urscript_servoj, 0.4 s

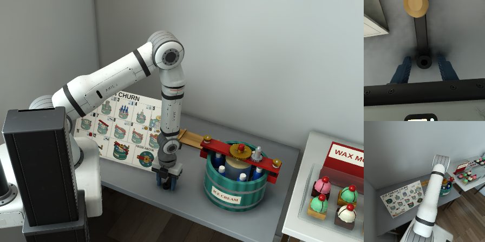R joints 80 58 124 0 -2 -45, 128 -379 754, 0 0 -100, -56 -83 0, 50. Torso joints 599. Base. Camera -898 -158 1852, 78 -20 -59, -21 -98 6
servoj([1.3924, 1.0139, 2.1593, -0.0063, -0.0306, -0.7925])
rq_move(140)
set_torso([0.599])
set_base([0.000, 0.000, 0.0000])

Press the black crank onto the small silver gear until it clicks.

servoj([1.3924, 1.0141, 2.1592, -0.0033, -0.0319, -0.7959])
rq_move(233)
